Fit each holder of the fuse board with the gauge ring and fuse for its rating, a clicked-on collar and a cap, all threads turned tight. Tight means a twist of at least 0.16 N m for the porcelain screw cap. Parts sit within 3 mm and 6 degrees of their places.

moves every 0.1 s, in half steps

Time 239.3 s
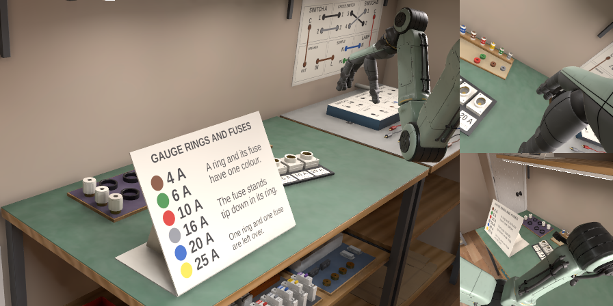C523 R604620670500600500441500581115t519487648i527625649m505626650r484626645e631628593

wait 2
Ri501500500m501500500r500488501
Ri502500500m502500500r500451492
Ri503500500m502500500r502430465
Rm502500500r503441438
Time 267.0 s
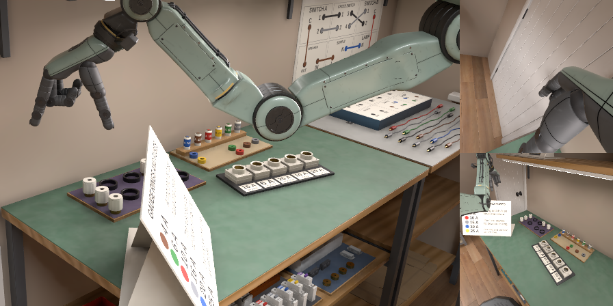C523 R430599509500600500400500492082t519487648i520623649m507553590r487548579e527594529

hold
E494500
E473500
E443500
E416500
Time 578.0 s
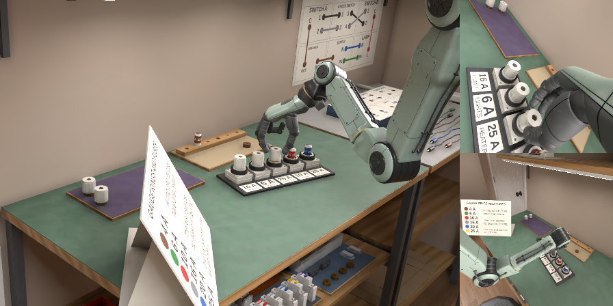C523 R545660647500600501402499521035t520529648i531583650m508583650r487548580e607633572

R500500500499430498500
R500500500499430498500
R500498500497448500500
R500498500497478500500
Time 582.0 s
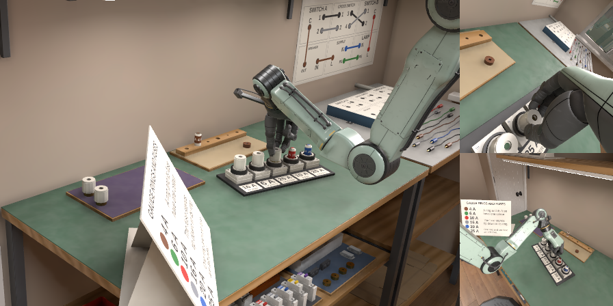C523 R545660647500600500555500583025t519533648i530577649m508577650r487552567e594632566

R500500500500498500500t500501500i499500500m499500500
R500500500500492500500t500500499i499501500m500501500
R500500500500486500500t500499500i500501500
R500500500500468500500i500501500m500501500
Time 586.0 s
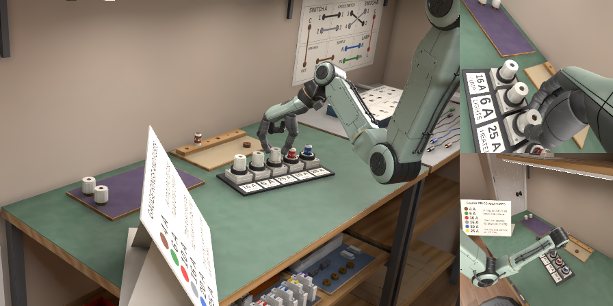C523 R545660647500600500406500534025t519532648i530577650m508577650r487548573e608634568

R500500500501568502500t502517496r500501497
R500500500503568500500t502518496i499491498m500490497r500501497
R499500498502566499500t501518495r500501497
R499500498500566500500
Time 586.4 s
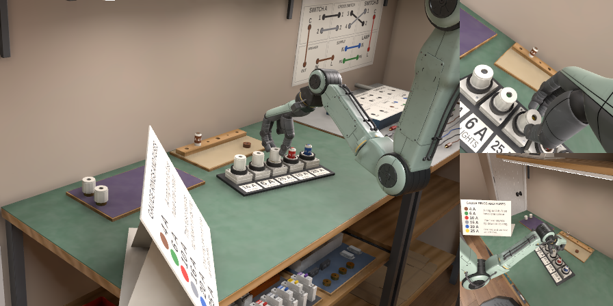C523 R545660647500600500435500576025t519533648i531577650m508576650r487550569e610635559

R500500500500566500500
R500500500500564500500r500502499
R500500500500564500500
R500500500500566500500
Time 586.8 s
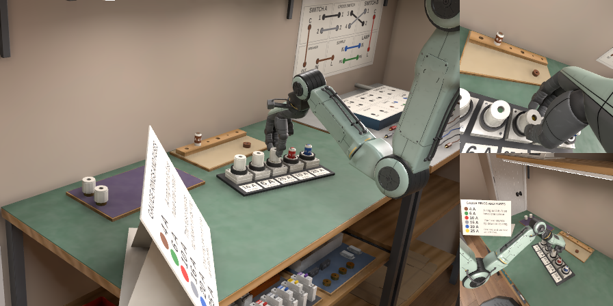C523 R545660647499600500474500597025t519533648i531577650m508576650r487551568e608635558

R500500500502568499500
R500500500500570497500
R500500500499568498500
R500500500500568500500
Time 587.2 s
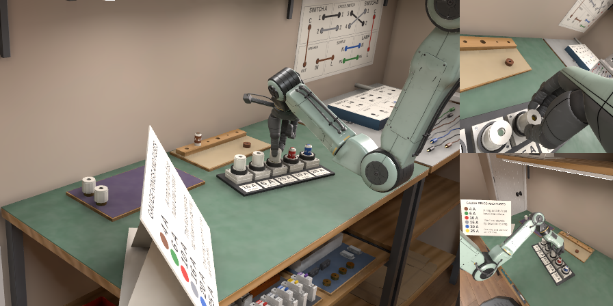C523 R545660647500600501532500595025t519533648i531577650m508576650r487552568e600634563

R500500500500556500500
R500500500499528498500
hold
hold
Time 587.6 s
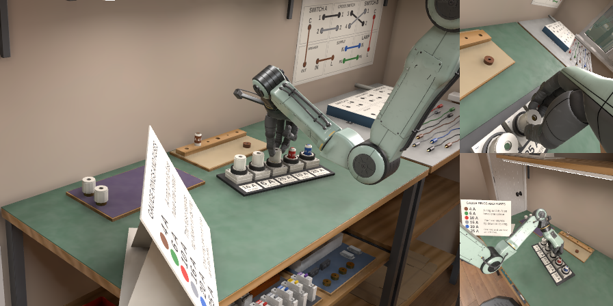C523 R545660647500600501556499583025t519533648i531577650m508576650r487552568e594632566

R500500500500498500500t501510498i499495499m500494498
R500500500500496500500t500501500i500499500m500499500
R500500500500492500500t500499500i500501500m500501500
R500500500500484500500
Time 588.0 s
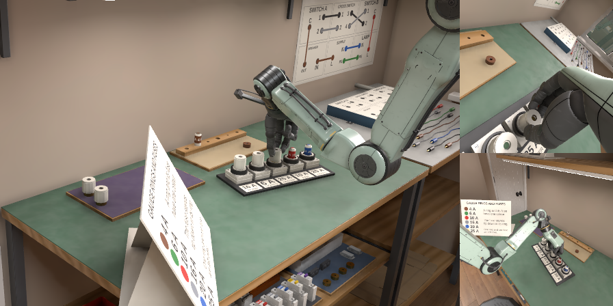C523 R545660647501600500553499585027t519531649i531578650m508577651r487552568e595632566

R500500500500462500500t500500499i500501500m500501500
R500500500498440501500t500499500i500501500m500501500
R500500500501432502500t499496500i500504500m500505500
R500500500501430502500t499496500m500505499
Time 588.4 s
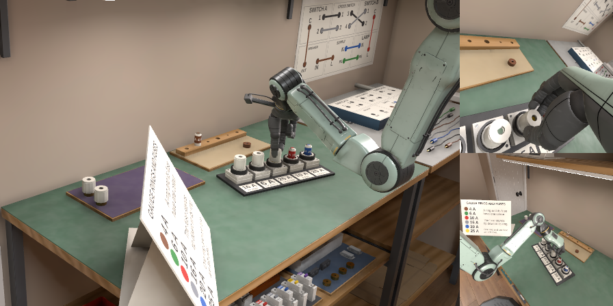C523 R545660647500600500522500598030t519530648i531579650m508579651r487552568e603634561

R500500500500432500500i500503500r500500501
R500500500500434500500t501500500i500502500m500503500r500498505
R500502500500434503500t501502500m500501500r500497508
R500500500500434503500r500497508
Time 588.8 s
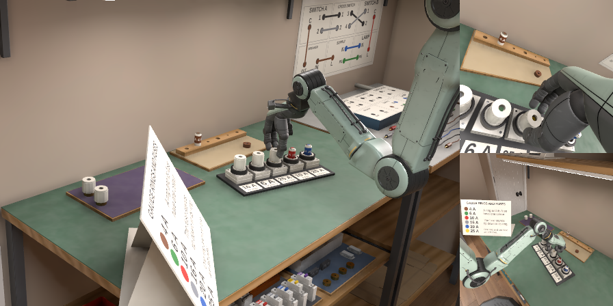C523 R545661647500600500464500593037t519527648i531583650m508584650r487550572e609635557

R502500499501436502500r500499506
R502500499500434500500r500500504
R500500500500432500500
R498500501498432501500
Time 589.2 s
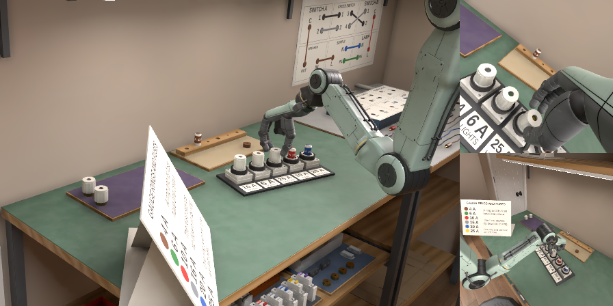C523 R545660646500600501423500563036t520528648i531583650m508584650r487549579e610635561

R501500502498430501500
R501500502500430500500
R500500500499430498500
R500500500497430500500
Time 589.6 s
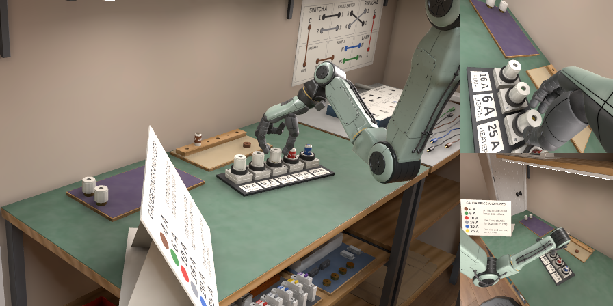C523 R545660647500600501401500514036t520528648i531583650m508584650r487549579e607633572

R500500500497430500500
R500500500499430498500
R500500500500450500500
R500500500498478501500
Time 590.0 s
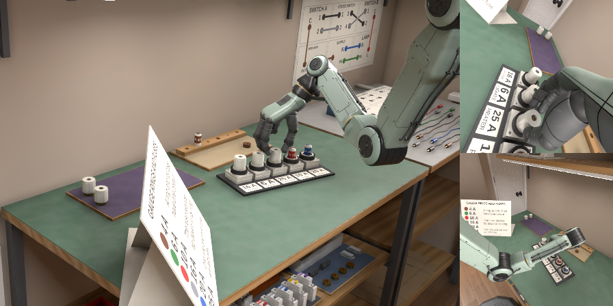C523 R545660647499600501406499467036t520528648i531583650m508584650r487549579e602628585

hold
R502498499499500498500
hold
Rt500499500i500499500
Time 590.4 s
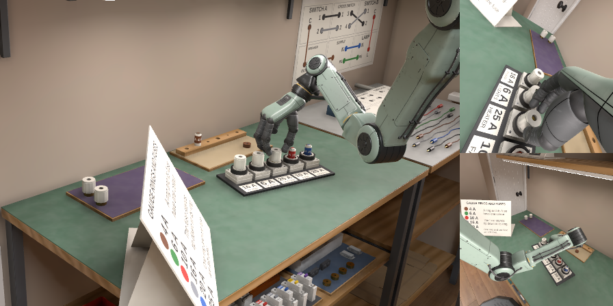C523 R545660646499600500406499465036t520528648i531583650m508584650r487549579e602627586

Rt500503500i500496500m500496500
Rt500504500i500495500m500495500
R500500500500502500500i500494500m500495500
Rt500499500i500494500m500495500
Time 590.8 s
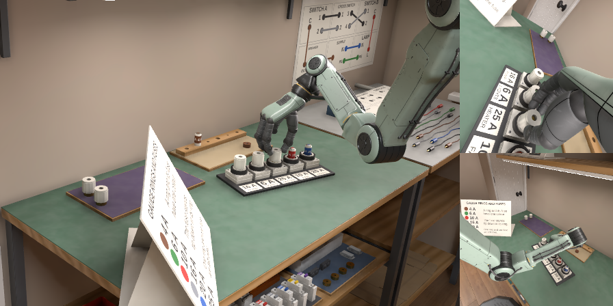C523 R545660647500600500406499465029t520531648i531579650m508579650r487549579e602628586

R499502498500502500500i500499500m500495500
R500502500500504500500t500501500i500498499m500499500
R502500499500510500500t501513497i499494498m500496498r500500499
R502500499500520500500t502524494i498489497m499492496r500500496
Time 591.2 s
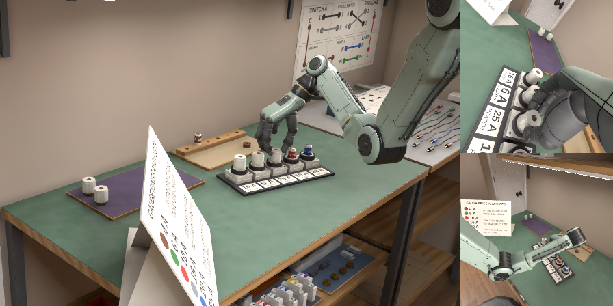C523 R545660646499600500405499469028t519531648i531577650m508577650r487549579e603628584

R500500500500538500500t502521495i498490497
R500500500500556500500r500500497
R500500500502566499500i499489497m500491497r500500497
R500500500502568499500t503521494i498488497m500490496r500500497
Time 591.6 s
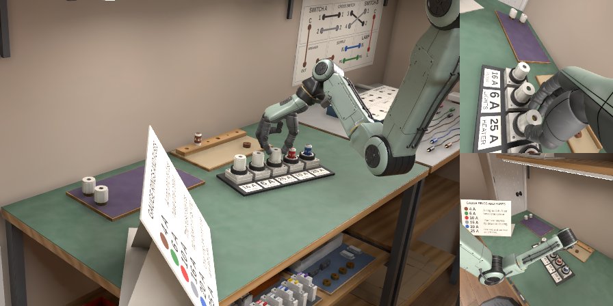C523 R545660646500600500400500508025t519533648i531577650m508577650r487549575e606632575

R500502500501568502500t503524493i498487496m500489495r500500497
R500502500501568502500t504527492i497486496m499487495r500501497
R500500500500568500500r500501497
R500500500502568499500i498486495r500501497
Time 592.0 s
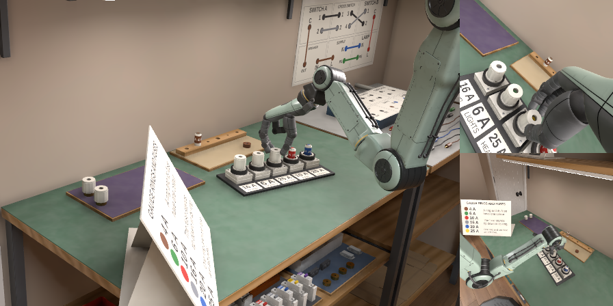C523 R545660646500600499418500557025t519533648i531577650m507577650r487550570e609635563

R500502500502566499500i498485495r500501497
R500502500501564502500
R500502500501566502500
R500502500500566500500
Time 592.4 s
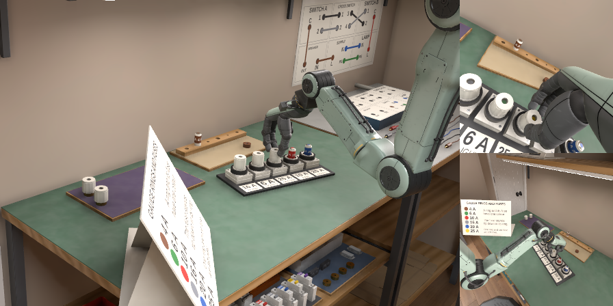C523 R545660647499600500456500590024t520533648i531576650m507577650r487551568e610636557

R500502500502564499500
R501502502502566499500
R501502502500568500500
R501502502499570498500
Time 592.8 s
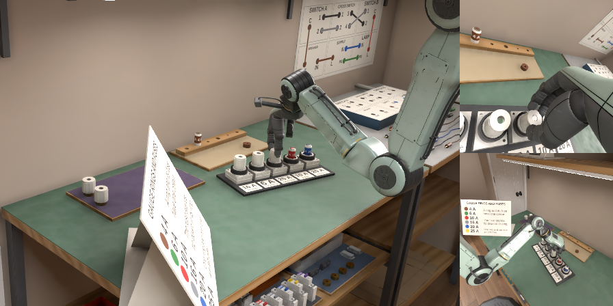C523 R545661646499600501505499600023t515534648i531575650m507577650r487551568e605635559

R503502500499570498500
R503500500500570500500t511526492m500487494r500501500
R504500499500556500500
R504500499499530498500t515526492i497489496m500486494
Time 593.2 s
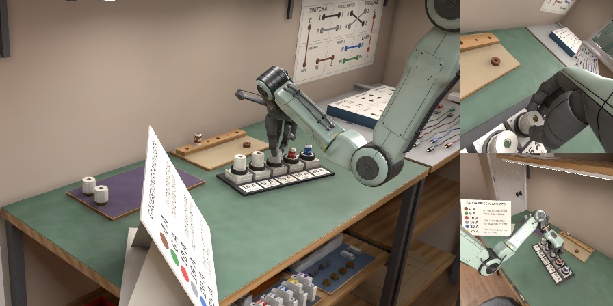C523 R545660647499600501551499586022t511535647i531573649m508577650r487552567e595632565

hold
Rt518525492
R503502498
Rt510514497i498494498m499492497
R503502498500500500500t501501500i500499500m500499500
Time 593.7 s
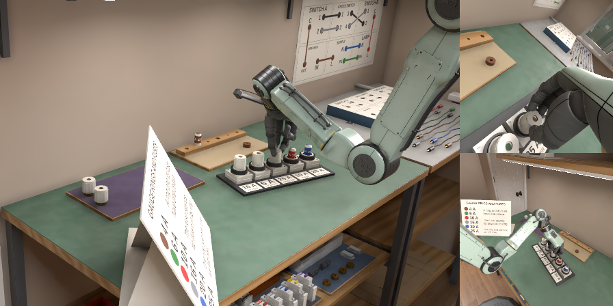C523 R545660647500600501554499584022t511535647i531573649m509578650r487552567e594632566

R503502498500498500500t500499500i500501500m500501500
R503502498497492500500
R503502498497480500500t501500500i499501500
R502502499500464500500t500499500m500501500
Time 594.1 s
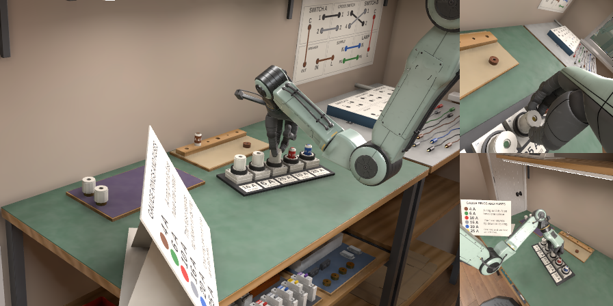C523 R545660647500600500548500588026t511532647i532576650m509579650r487552567e596632565

R502502499500452500500t500496500i500504500m500504500
R502502499498446501500t504494501i500508500m500505500r500498505
R500502500498446501500t507496501i499509500r500499506
R500500500501446502500t507499501i499505500r500499506
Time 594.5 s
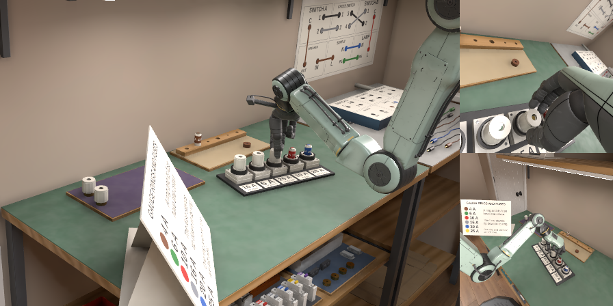C523 R545661647501600500512500599037t515527648i531583650m509584650r487550572e603634560

R498498501501458502500t504501500i499501500r500499506
R500498500501478502500i500499500r500499505
Rt501501500i500499500r500499505
hold
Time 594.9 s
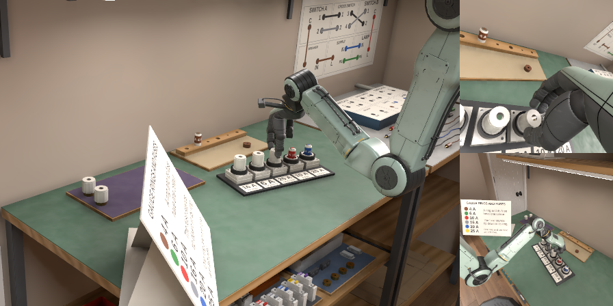C523 R545661647500600500491500600037t519528648i531584650m509584650r487549578e607635558

hold
Rt501502500i500498500m500496500
R500500500500502500500t501504500i500496500m500494500
Rt500504500i500496500
